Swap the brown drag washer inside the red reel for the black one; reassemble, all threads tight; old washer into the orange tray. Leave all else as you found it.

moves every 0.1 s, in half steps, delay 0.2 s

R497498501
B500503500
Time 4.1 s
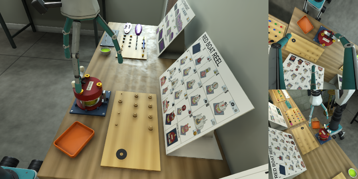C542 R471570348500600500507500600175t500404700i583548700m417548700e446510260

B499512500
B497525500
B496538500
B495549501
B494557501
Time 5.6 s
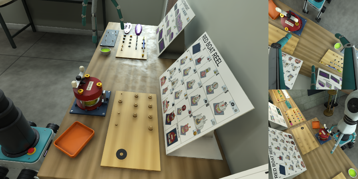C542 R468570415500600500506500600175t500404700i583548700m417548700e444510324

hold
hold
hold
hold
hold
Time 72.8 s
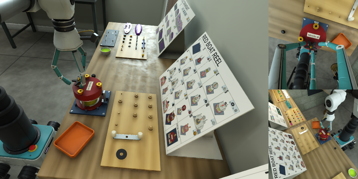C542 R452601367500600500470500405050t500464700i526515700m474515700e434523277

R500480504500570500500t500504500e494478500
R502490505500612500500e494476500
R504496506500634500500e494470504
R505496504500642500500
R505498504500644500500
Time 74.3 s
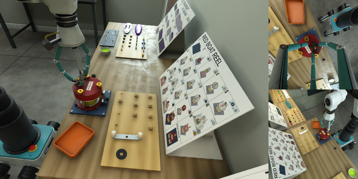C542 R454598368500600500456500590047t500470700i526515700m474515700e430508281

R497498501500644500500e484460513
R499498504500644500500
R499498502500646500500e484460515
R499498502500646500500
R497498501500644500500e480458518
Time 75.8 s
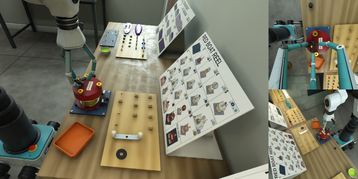C542 R454600368499600500582501442047t500470700i526515700m474515700e422486292

hold
Rt500503500i497498500m503498500
Rt500505500i495497500m505497500
Rt500505500i495497500m505497500
Rt500499500i495497500m505497500
Rt500499500i495497500m505497500
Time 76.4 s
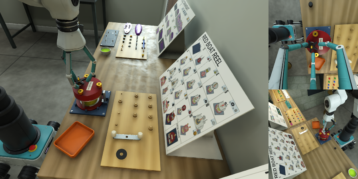C542 R454601368500600500582500442039t500473700i522513700m478513700e422486293

R499498502i495497500m505497500
Ri495497500m505497500
Ri495497500m505497500
Ri495497500m505497500
Ri495497500m505497500
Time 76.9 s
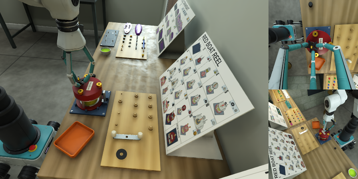C542 R454601368500600500582500442029t500472700i515509700m485508700e422486293

Ri495497500m505497500
Ri499500499m506497499
Rm506497499
Rt500503499i494497498m505497498
Rt500508498i488493496m509494496
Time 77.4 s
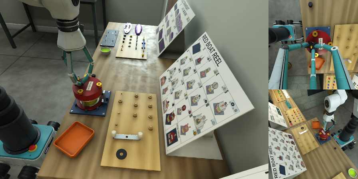C542 R454601367500600500582500442020t500472700i512506700m492505700e422486293

Rt500509498i487493496m511493495
R497498503498492499500
R498498506498454499500m512494495
R499498508500408500500i487494495
R499498508500374500500t500508498i486493494m514492494e524548471
R499498508500360500500t500508498i485491494m516491493e523548473
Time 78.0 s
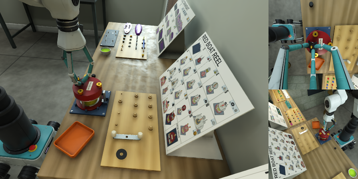C542 R454601368500600499589500453017t500475699i510505700m492505700e424488292

R496498509500356500500t500507498i486492494m515492493e521544478
R494498510500356500500t500508498i484492494m515492493e520546480
R493498508500356500500e519546479
R491498507500354500500i484491493e516542480
R490498505500354500500e515542482
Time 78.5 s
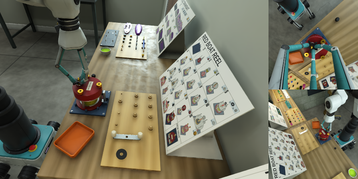C542 R454601370500600500592500540016t500476699i509506700m492505700e427495288

R488498504500354500500e513540482
R489498502498356499500e513538483
R487498499498356499500e511536487
R488498498498354499500e510538485
R489498496497354501500i484491494m517492493e508536479
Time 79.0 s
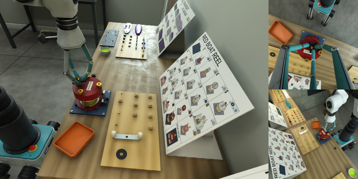C542 R452601371500600500501500600016t500477699i508506699m491505700e431505285

R490498494499354502500e506536479
R492498493500356500500e503532480
R495498492500356500500i486492494m519494493
R495498490498356499500
R497498490498354499500e504532484
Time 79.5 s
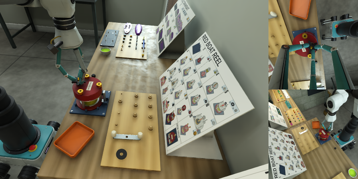C542 R451601370500600500419500559016t500477699i507506700m490505700e432510282

R499498491498354499500e503530486
R502498490500354500500e500528483
R504498491500356500500e501530485
R505498493500356500500e501528485
R504498495500362500500t499507498m520495492
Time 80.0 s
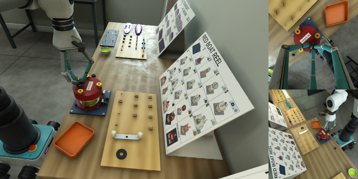C542 R451601368500600500413500450016t500476699i507505699m491505700e433518278

R503498497500400500500
hold
hold
hold
hold
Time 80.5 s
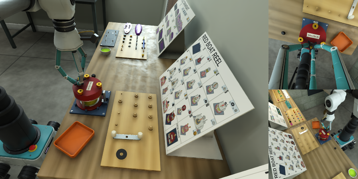C542 R452601367500600500470500405016t500475699i508504700m492504699e433522277

hold
Rt500504499i492497497m510498497
R497496501t500501500i500500501m500500501
Rt500499500i501500500m499501500
Rt500499500i501501500m499501500
Rt500498500i501501499m499501499
Rt500498500i502502500m498502500
Rt500491500i510506500m490507500
Rt500489500i515509500m486509500
Rt500493500
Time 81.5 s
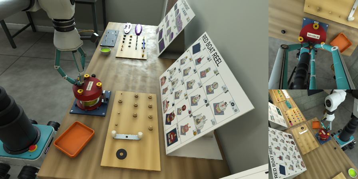C542 R452601367500600500470500405024t500471699i512507700m488506700e433522277

Rt500500501
R499490502t500504501
R499478502t500504500
R501472503498524499500t500504500
R500480504498568499500t500504500e496476500
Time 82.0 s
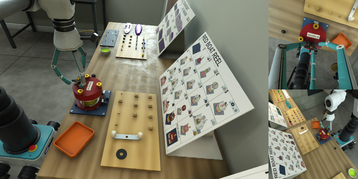C542 R452601367500600500470500405050t500464700i526515700m475514700e433521277

R502490505500610500500t500504500e494474504
R504496506500634500500e492472503
R505498504500644500500
R505496504500646500500e493472508
R503498503500646500500
